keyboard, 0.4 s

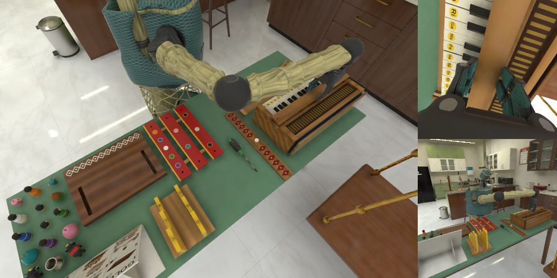R 494 722 654, -6 100 5, 58 8 -81, 50. Base. Camera 890, -1 87 49, 100 1 0

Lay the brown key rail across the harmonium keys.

> d2 f5 w1 x19
